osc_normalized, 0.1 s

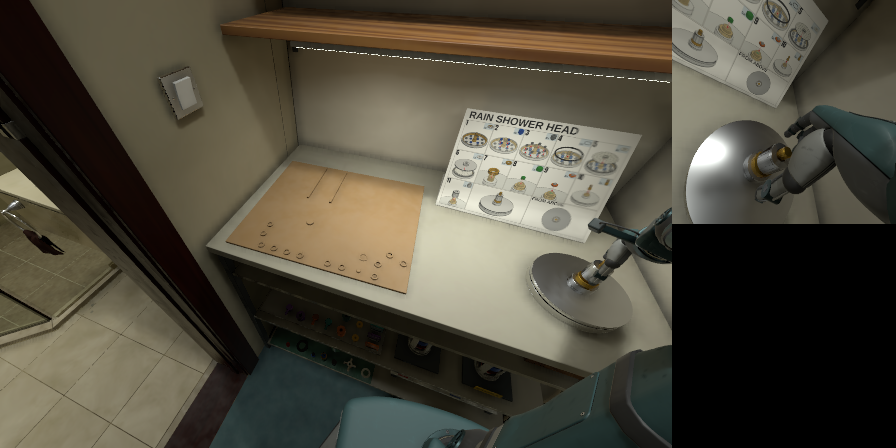R 480 -289 110, 0 0 -100, 81 -59 0, 58, tips 15 -3 124, 15 96 126, 6 43 73. Base. Camera 19 192 581, 68 17 -72, 24 -97 0

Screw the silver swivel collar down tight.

[-0.019, 0.017, 0.004, 0.000, 0.000, 0.000, -0.22, 0.000, 0.000, 0.000, 0.000, 0.000, 0.000, 0.000, 0.000, 0.000, 0.000, 0.000, 0.000]
